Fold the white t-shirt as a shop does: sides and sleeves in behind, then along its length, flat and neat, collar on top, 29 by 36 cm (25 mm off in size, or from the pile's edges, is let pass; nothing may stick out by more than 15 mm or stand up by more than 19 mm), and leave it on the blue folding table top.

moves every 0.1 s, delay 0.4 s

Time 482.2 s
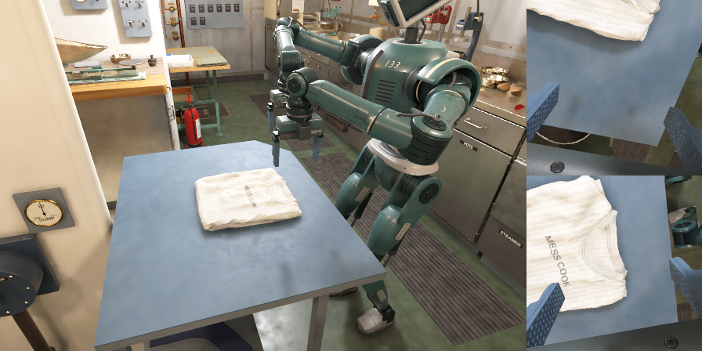C531 R525607502500600500596500528104e527542577 L527608445500600501596500527104e587571402

hold
hold
hold
hold
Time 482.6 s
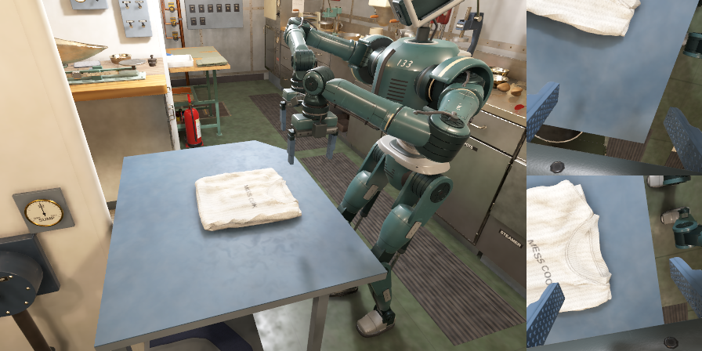C531 R529607504500600500596500528104e532542578 L532609446500600501596500527104e592571403

hold
hold
hold
hold
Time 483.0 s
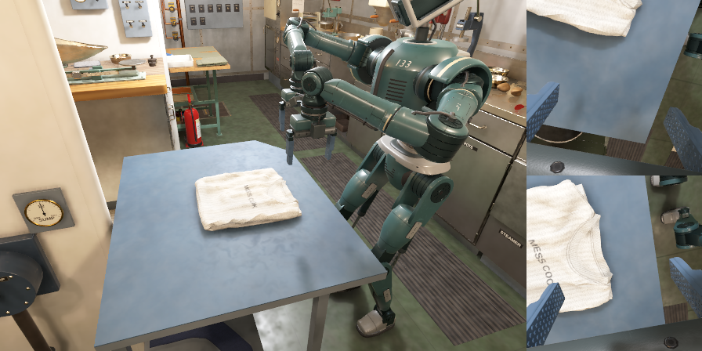C531 R529607504500600500596500528104e531542578 L532608446500600501596500527104e592571403

hold
hold
hold
hold
